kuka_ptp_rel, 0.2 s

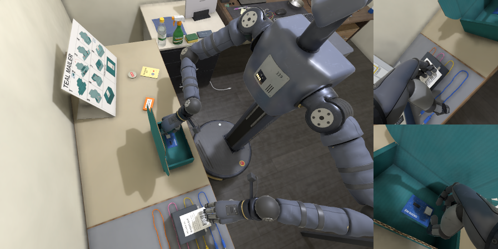R joints 40 26 -69 107 11 -86 74, 496 -59 868, 0 1 -100, 100 -8 0, 14, tips 17 25 105, 18 65 106, 6 44 71, -10 40 63, -21 39 57. L joints 18 81 -39 119 60 -42 20, 452 342 942, -1 1 -100, -93 37 1, 83, tips 15 2 125, 21 -96 125, 4 -96 125, -12 -97 122, -27 -97 106. Torso joints 771. Base. Camera 669 267 1747, -28 -35 -90, -90 42 12

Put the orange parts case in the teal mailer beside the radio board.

R: PTP_REL {A1 1.45, A2 2.14, A3 1.09, A4 6.87, A5 2.19, A6 -6.17, A7 1.57}
R: GRIP(20.1)
R: SET_thumb({thumb_x -1.0, thumb_y -4.4, thumb_z 2.5})
R: SET_index({index_x -1.3, index_y 8.0, index_z 1.5})
R: SET_middle({middle_x 0.0, middle_y 0.0, middle_z 2.3})
R: SET_ring({ring_x 0.0, ring_y 0.0, ring_z 2.9})
R: SET_little({little_x -0.5, little_y 0.0, little_z 3.0})
L: PTP_REL {A1 0.14, A2 -0.09, A3 0.05, A4 0.07, A5 0.01, A6 -0.28, A7 0.03}
L: GRIP(82.9)
